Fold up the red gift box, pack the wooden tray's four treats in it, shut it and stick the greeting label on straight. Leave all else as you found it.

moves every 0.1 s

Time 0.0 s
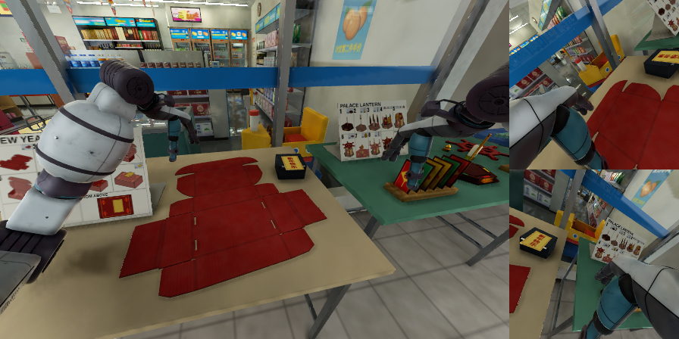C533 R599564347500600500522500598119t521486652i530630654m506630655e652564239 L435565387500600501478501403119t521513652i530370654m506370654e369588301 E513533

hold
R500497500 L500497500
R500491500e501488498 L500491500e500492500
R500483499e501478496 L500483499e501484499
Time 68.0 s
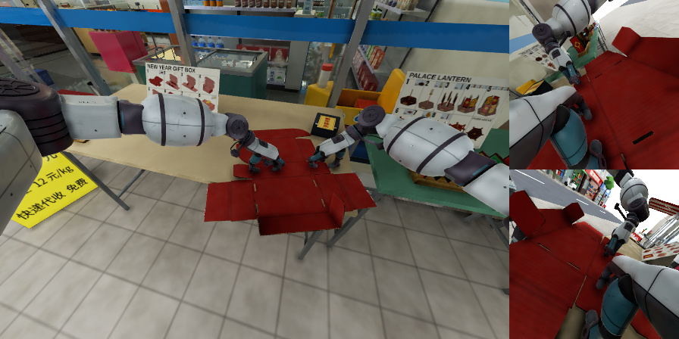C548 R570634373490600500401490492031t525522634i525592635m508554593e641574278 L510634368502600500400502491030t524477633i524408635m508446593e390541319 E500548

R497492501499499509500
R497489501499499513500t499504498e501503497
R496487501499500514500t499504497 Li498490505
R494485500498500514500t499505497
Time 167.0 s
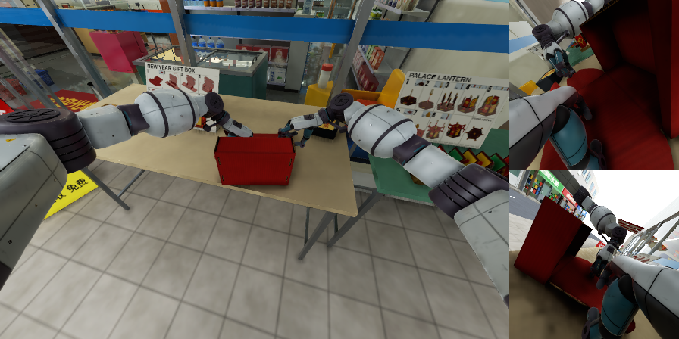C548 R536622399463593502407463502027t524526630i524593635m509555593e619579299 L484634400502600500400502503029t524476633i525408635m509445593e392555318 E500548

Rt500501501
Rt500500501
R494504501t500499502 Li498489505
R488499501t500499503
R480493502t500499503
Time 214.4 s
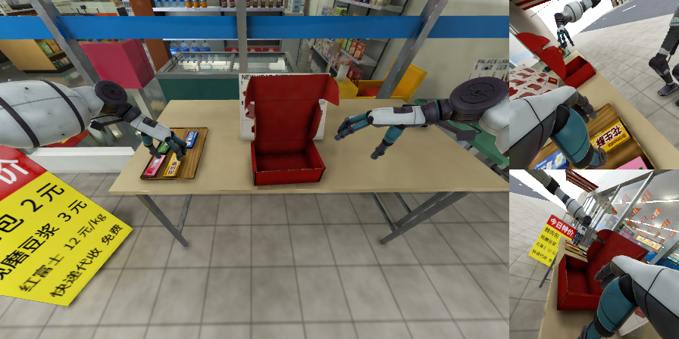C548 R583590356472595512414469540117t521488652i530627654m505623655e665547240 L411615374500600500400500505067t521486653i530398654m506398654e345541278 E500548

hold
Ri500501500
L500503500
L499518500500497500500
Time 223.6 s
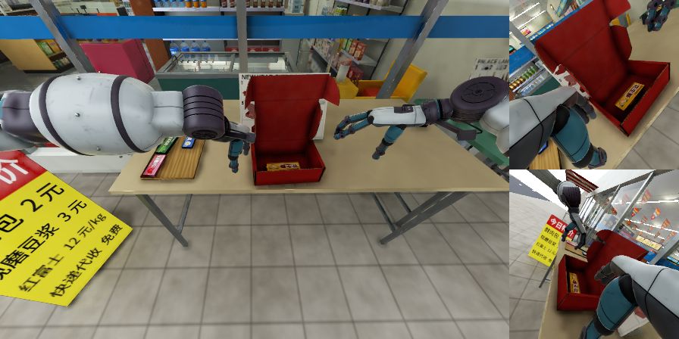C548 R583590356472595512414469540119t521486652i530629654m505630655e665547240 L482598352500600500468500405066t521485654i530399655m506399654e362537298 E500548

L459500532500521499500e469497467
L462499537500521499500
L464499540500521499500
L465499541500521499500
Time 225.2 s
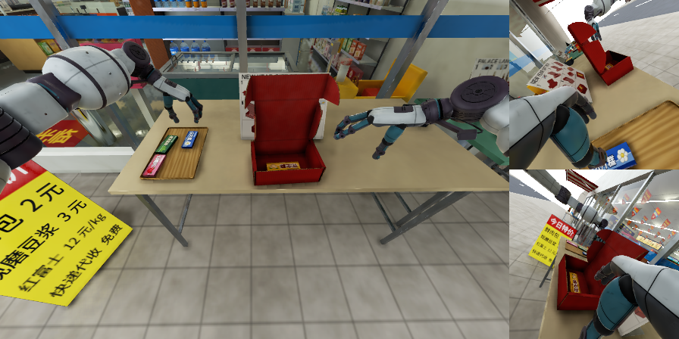C548 R583590356472595512414469540119t521486652i530629654m505630655e665547240 L422600416502600500400502498066t521485654i530399655m506398654e378545310 E500548

L489541513e528512516
L497541504
L499525500500500503500
hold
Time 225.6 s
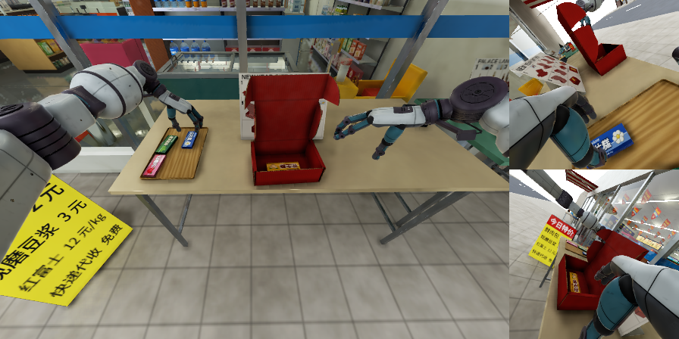C548 R583590356472595512414469540119t521486652i530629654m505630655e665547240 L419615419501600499400501503066t521485653i530399655m506398654e386551315 E500548

hold
hold
L495519497
L490535496500501501500
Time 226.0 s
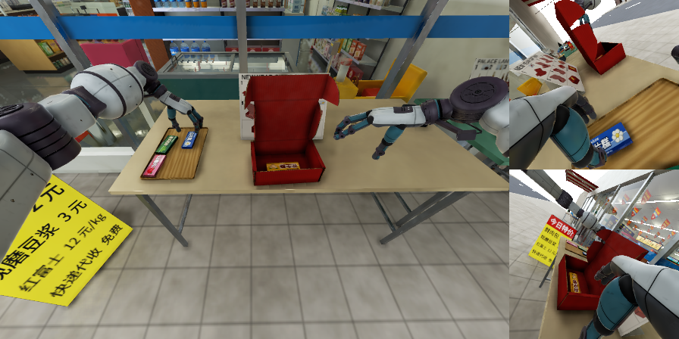C548 R583590356472595512414469540119t521486652i530629654m505630655e665547240 L418617419500600500400500503066t521485653i530399655m506398654e386552315 E500548

L491534497
L497519499501501500500
L501511499
L501508499t500498500i500502500m500502500
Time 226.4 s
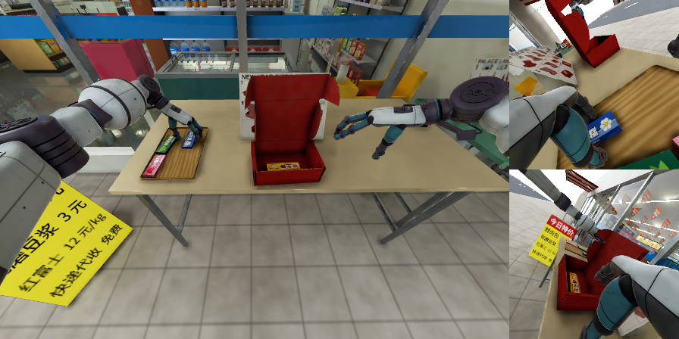C548 R583590356472595512414469540119t521486652i530629654m505630655e665547240 L416627418500600500400500504066t521485653i530399655m506398654e387557314 E500548

Lt500494500i500505500m500505500
Lt500491500i500508500m500508500
Lt500489500i500511500m500510500
Lt500489500i500512500m500511500
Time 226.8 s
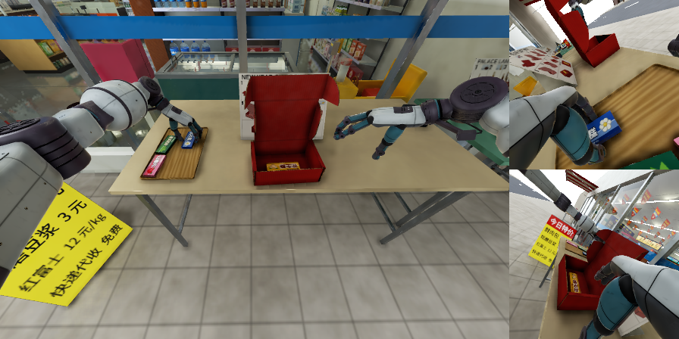C548 R583590356472595512414469540119t521486652i530629654m505630655e665547240 L416628418500600500400500504050t521477654i530406655m506406654e387558314 E500548

Lt500498500i500502500m500501500
Lt500495498i500502499m500500499
Lt501490498i500504499m500501499
Lt501490498i500505499
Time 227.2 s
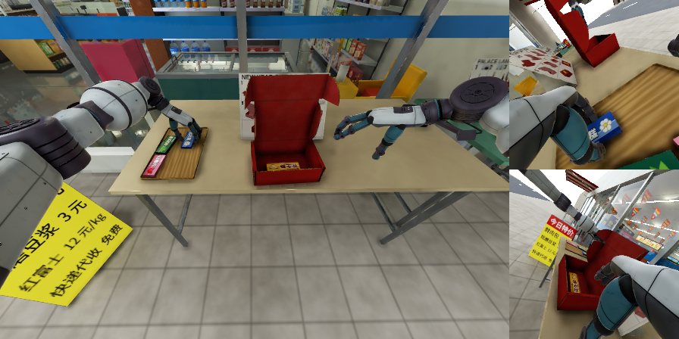C548 R583590356472595512414469540119t521486652i530629654m505630655e665547240 L416628418500600500400500504046t521475653i530408655m506408654e387558314 E500548

L500494500t501489498i500508499m500505499
L500485500e495490500
L500470501m500506499e493482499
L500458500500499500500e490478498
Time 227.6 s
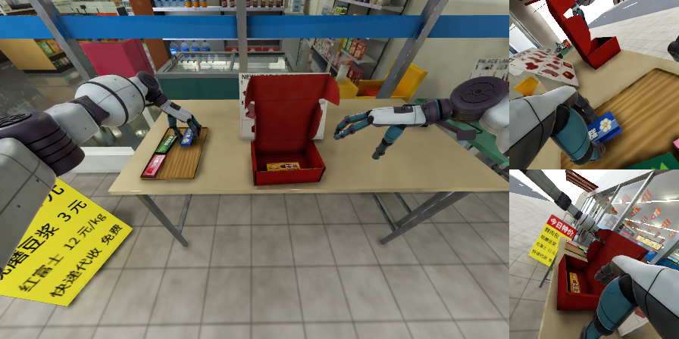C548 R583590356472595512414469540119t521486652i530629654m505630655e665547239 L416622418500600500400499504045t522474653i530409655m505409654e385554314 E500548

L502450498500497500500e484477494
L505451494500494500500e477479489
L513464486500488500500e465485478
L521478477500483499500e457490470
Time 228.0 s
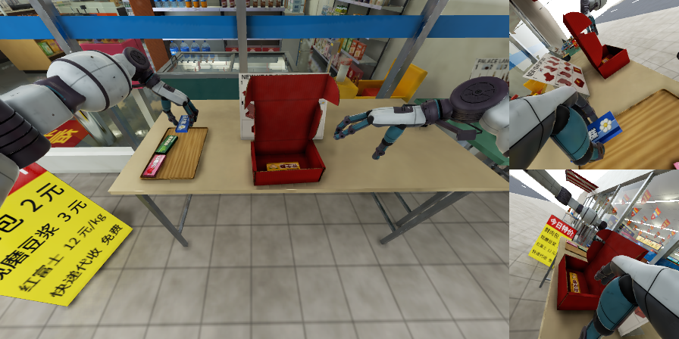C548 R583590356472595512414469540119t521486652i530629654m505630655e665547240 L418604416499600501400499497045t522475653i530409655m505409654e375545309 E500548

L527490470500480499500
L532495464500478499500
L536499460500476499500
L537500459500476498500e469489468
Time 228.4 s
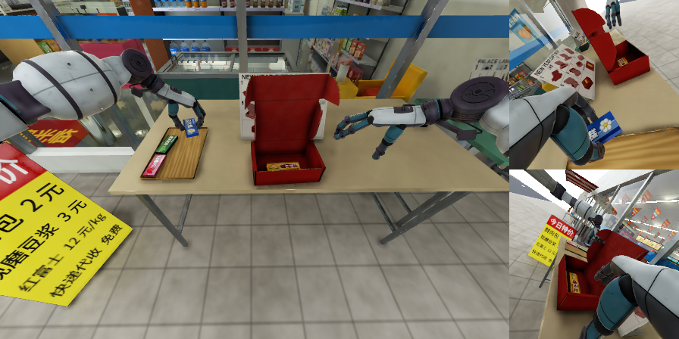C548 R583590356472595512414469540119t521486652i530629654m505630655e665547240 L432599401498600500408498462045t522475653i530409655m505409654e358542294 E500548

L537500459500476498500
L536500461500477499500
L535500463501478499500
L533500464501478499500
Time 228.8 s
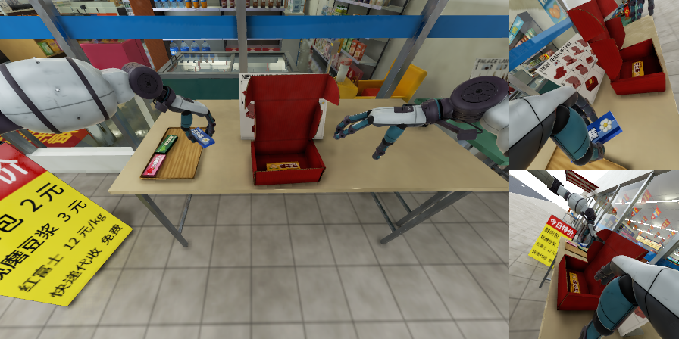C548 R583590356472595512414469540119t521486652i530629654m505630655e665547240 L447599384499600500426499433045t522475653i530409655m505409654e350536285 E500548

L534500463500478499500e496503495
L535500462499477499500e503509503
L536500461500476500500e507506509
L537499461500475500500e514502517
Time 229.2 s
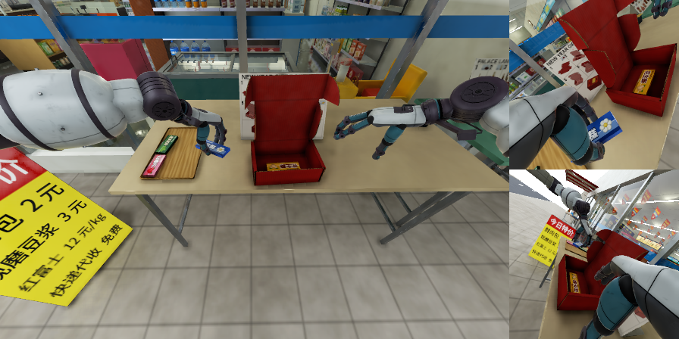C548 R583590356472595512414469540119t521486652i530629654m505630655e665547240 L462599367500600500454500411045t522475653i530409655m505409654e350538286 E500548

L538500461500475500500
L541500464500476501500
L544500469500476501500e543503543
L549500481499477501500e556502550
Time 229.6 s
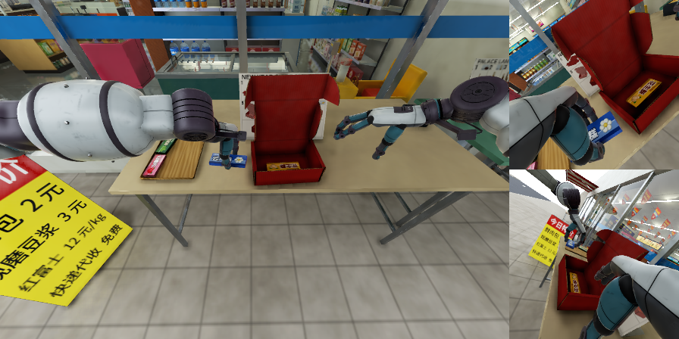C548 R583590356472595512414469540119t521486652i530629654m505630655e665547240 L479599352501600501489501401045t522475653i530409655m505409654e362540299 E500548

L553501492499481501500e563502550
L555502500499489502500e563503544
L555501506e559501536
L553501511e554501529
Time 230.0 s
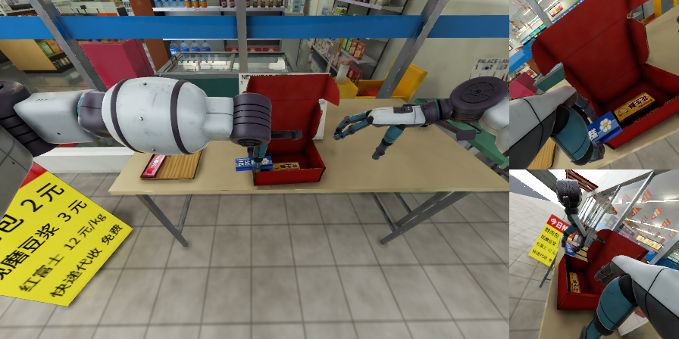C548 R583590356472595512414469540119t521486652i530629654m505630655e665547240 L502600350500600500507500400045t522475653i530409655m505409654e388541317 E500548

L551500515e552500524
L547501523e547501519
L543502531e543501515
L538503537t499489499m501504499e539501512
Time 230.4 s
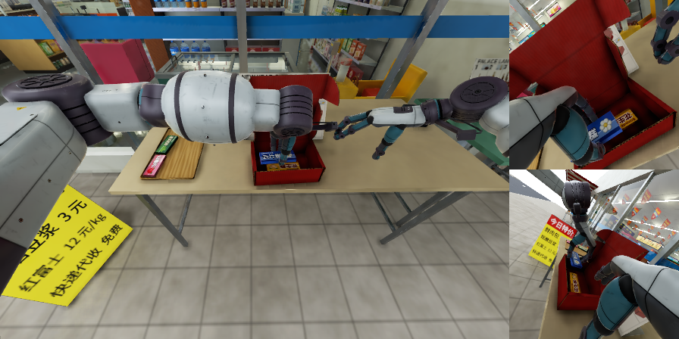C548 R583590356472595512414469540119t521486652i530629654m505630655e665547240 L522600360499600499507499400045t522475653i530409655m505409654e409541326 E500548

L532502538e534501509
L519502525501500499500e520501505
hold
L499500501
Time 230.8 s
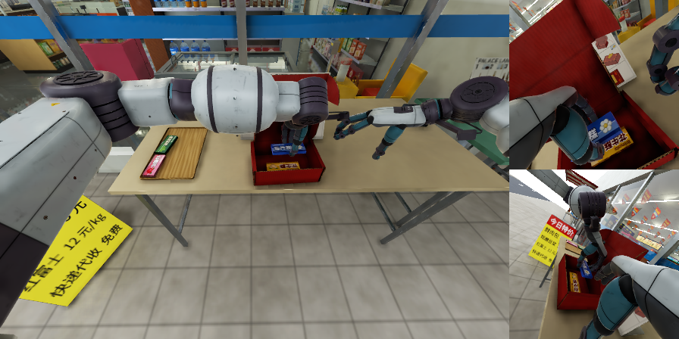C548 R583590356472595512414469540119t521486652i530629654m505630655e665547239 L532601370499600499507499400045t520475653i530409655m506409655e419541328 E500548

Lt501488498
hold
hold
L499520501
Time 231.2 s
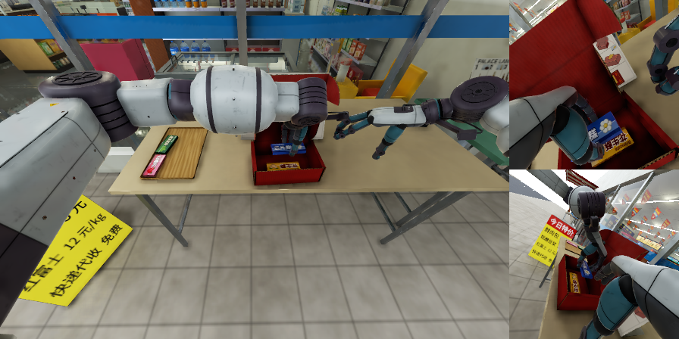C548 R583590356472595512414469540119t521486652i530629654m505630655e665547240 L532600370500600500507500400045t521475653i530409655m506409655e419541328 E500548

L497539501
L497548502e501524498
L498543503e501520498
L499532501e501516498
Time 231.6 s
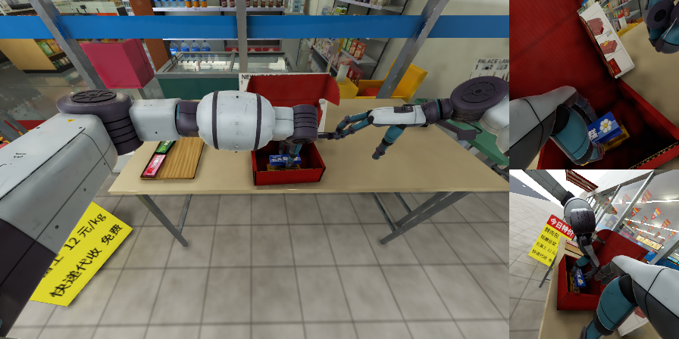C548 R583590356472595512414469540119t521486652i530629654m505630655e665547240 L531616371499600500507500400045t521475653i530409655m506409655e419551327 E500548

L499521499
L500510500t502488498
L500508499t502491499i499505499m500504499
Lt500497500i500502500m500501500
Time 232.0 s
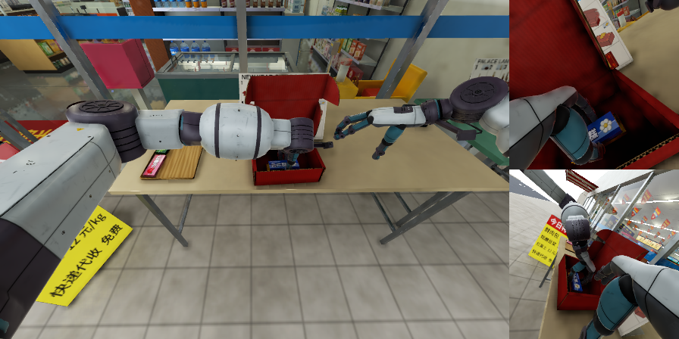C548 R583590356472595512414469540119t521486652i530629654m505630655e665547240 L531625372500600500507500400045t521475653i530409655m506409655e419555327 E500548

Lt499500500i500499500m500499500
Lt499500500
Lt499501500i500499500m500499500
Li500499500m500499500
Lt500503500i500497500m500497500
Lt500507500i500494500m500494500
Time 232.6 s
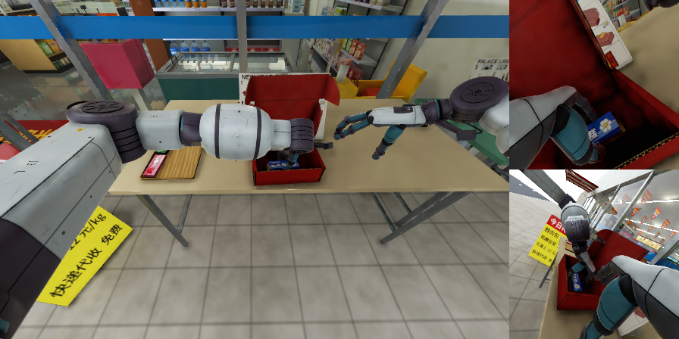C548 R583590356472595512414469540119t521486652i530629654m505630655e665547240 L531625371500600500507500400052t520478654i530405655m506406655e419555327 E500548

Lt501506500
Li500497500
Lt501501500
hold
L500497500
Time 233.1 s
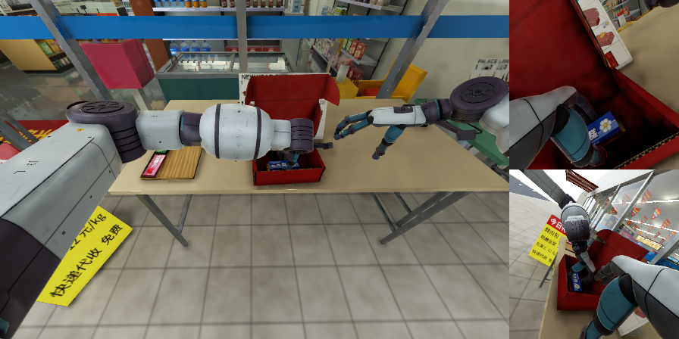C548 R583590356472595512414469540119t521486652i530629654m505630655e665547240 L531625371500600500507500400061t521483654i530402655m506401655e419555327 E500548

L500482499
L500465497e497481502
L501457494e499474503
L501459490e499477502
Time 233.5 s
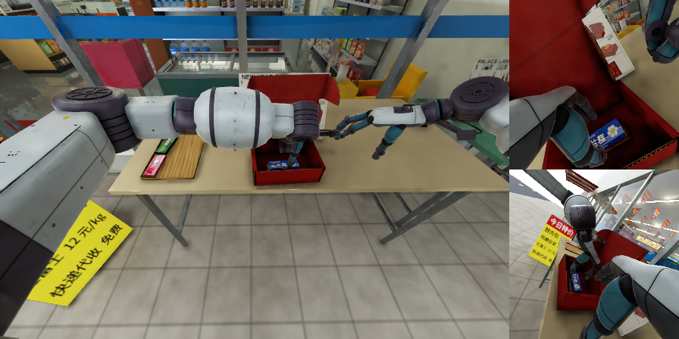C548 R583590356472595512414469540119t521486652i530629654m505630655e665547240 L531613370500600500507500400061t521483654i530402655m506401655e418548327 E500548

L502465481e498483501
L503471471e500486501
L503477465e501489501
L499481465t500501500i500498500m500498500e500491500
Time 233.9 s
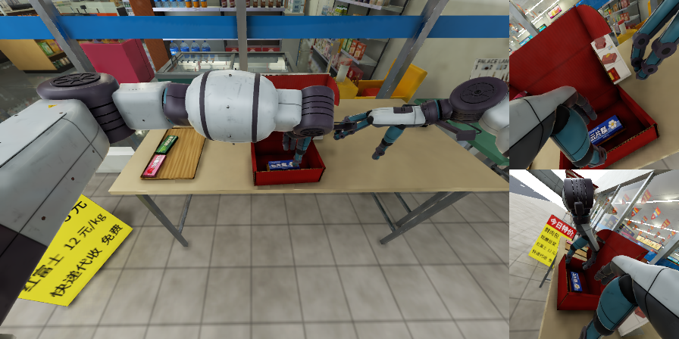C548 R583590356472595512414469540119t521486652i530629654m505630655e665547240 L532599357500600501507501400062t521483654i530401655m506401655e418542328 E500548

L480490475e483494496
L460498486e462497490
L448503492e450500484
L446502494499501500500e447500480
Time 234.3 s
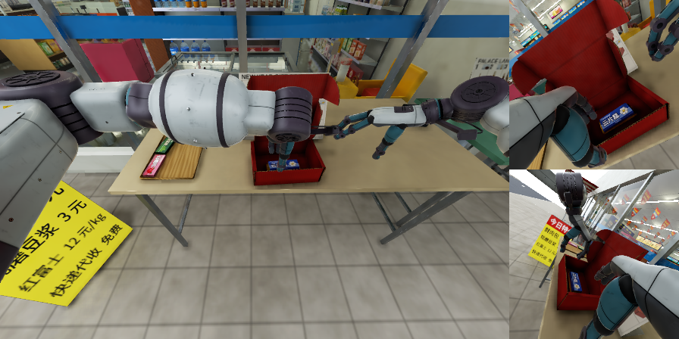C548 R583590356472595512414469540119t521486652i530629654m505630655e665547239 L515597351500600501507501400064t521484654i530400655m506400655e404540324 E500548

L448503493499508500500e442498474
L449503493499515501500e435497467
L448501495499519500500e433497459
L447502497499521500500e434500453
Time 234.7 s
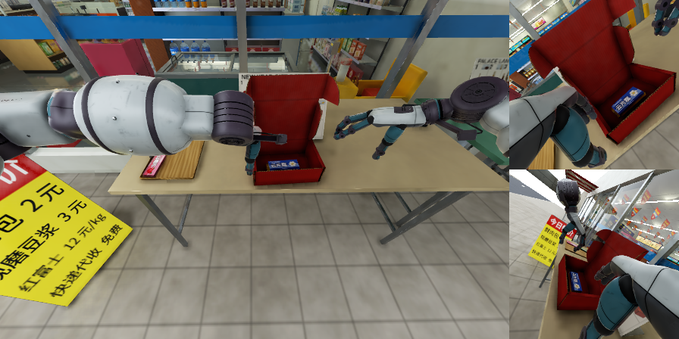C548 R583590356472595512414469540119t521486652i530629654m505630655e665547240 L492598348499600500484500401064t521484654i530400655m506399655e376539310 E500548

L447501501499522499500e437498448
L448501504499522499500e442496446
L449499509500521499500e452496448
L450499513500521499500e461496452
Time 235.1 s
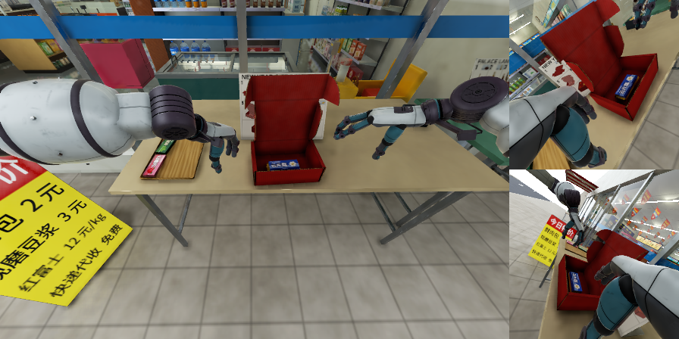C548 R583590356472595512414469540119t521486652i530629654m505630655e665547240 L470598351499600501453500411064t521484654i530400655m506399655e352538289 E500548

L449499515499521499500
L449499516499521499500
L450498517499521499500
L450498517499522499500
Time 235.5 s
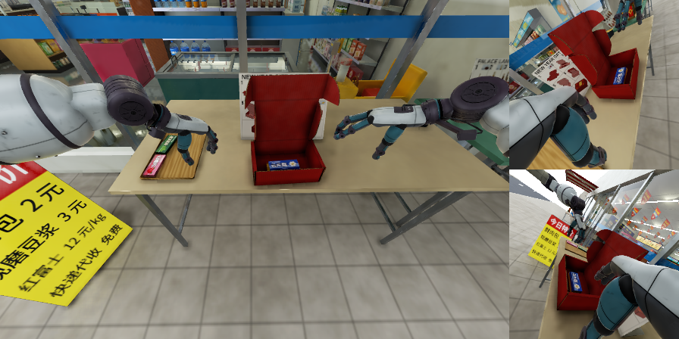C548 R583590356472595512414469540119t521486652i530629654m505630655e665547240 L449598357499600500428500431064t521484654i530400655m506399655e340537272 E500548

L450498517500522499500e490499481
L450499517500521500500
L450499517499521500500
L450499516499521500500
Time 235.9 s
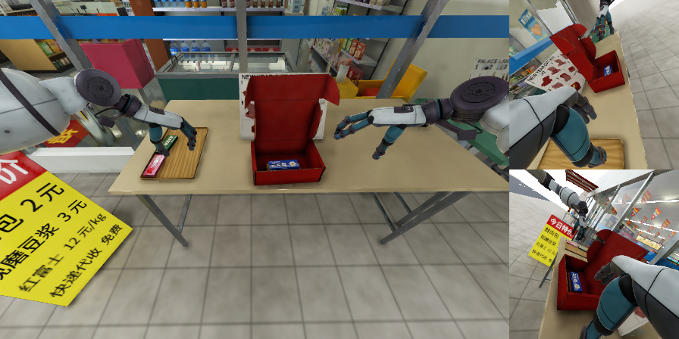C548 R583590356472595512414469540119t521486652i530629654m505630655e665547240 L430597363500600501411500454064t521484654i530400655m506399655e337538265 E500548

L450499516499521500500e501503502
L450500516499521500500e505500510
L450499517499521501500
L451502516499521501500
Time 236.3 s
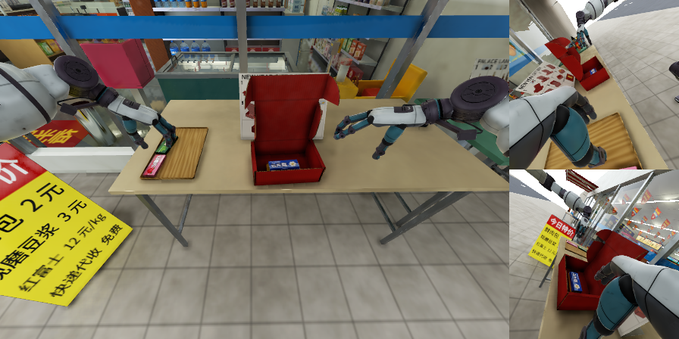C548 R583590356472595512414469540119t521486652i530629654m505630655e665547240 L406596371500600501401501488064t521484654i530400655m506399655e338539267 E500548

L456513515499518501500
L462525513499514501500
L477539507499508502500e508509513
L492545503
